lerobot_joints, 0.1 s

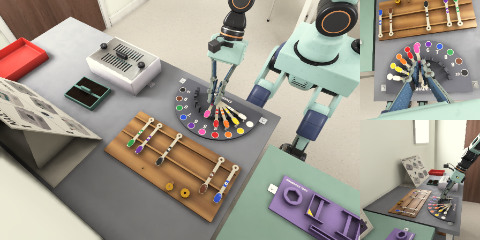R joints 76 10 39 134 36 24 -80, 411 -184 84, 45 8 -89, 18 -98 0, 8. Torso joints 259. Base. Camera 860 30 667, -45 -35 -82, -59 81 -3
{"j1.pos": 75.7, "j2.pos": 9.9, "j3.pos": 38.9, "j4.pos": 133.6, "j5.pos": 35.8, "j6.pos": 24.2, "j7.pos": -79.8, "grip.pos": 6, "t1.pos": 259.0, "forward.pos": 0.0, "left.pos": 0.0, "turn_left.pos": 0.0}

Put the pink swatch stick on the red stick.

{"j1.pos": 75.6, "j2.pos": 10.8, "j3.pos": 38.9, "j4.pos": 133.9, "j5.pos": 36.0, "j6.pos": 23.1, "j7.pos": -80.3, "grip.pos": 0, "t1.pos": 259.0, "forward.pos": 0.0, "left.pos": 0.2, "turn_left.pos": 0.0}
